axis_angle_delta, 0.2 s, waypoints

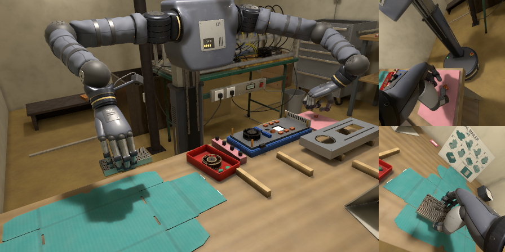R 467 -525 107, 0 1 -100, 100 -3 0, 52, tips 16 12 125, 21 79 125, 5 79 125, -12 79 122, -28 75 109. L 452 262 29, 0 0 -100, 81 59 0, 9, tips 18 -30 106, 18 -65 108, 6 -43 74, -10 -40 66, -22 -39 59. Base. Camera 1061 -686 468, -78 46 -43, 53 85 -4

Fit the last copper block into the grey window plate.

right position: 0.0 0.0 0.1; gripper: 3.7; thumb: 0.2 3.9 -1.0; index: 0.0 -2.1 -0.4; middle: 0.1 -1.3 -0.3; ring: 0.0 -0.5 0.0; little: 0.0 0.0 0.0
left position: 0.0 0.0 -1.5; rotation: -0.08 -0.90 -0.44 0.1; gripper: 0.9; thumb: 0.0 0.0 0.0; index: 0.0 0.0 0.0; middle: 0.0 -0.1 0.0; ring: 0.0 0.0 0.0; little: 0.1 0.0 -0.1
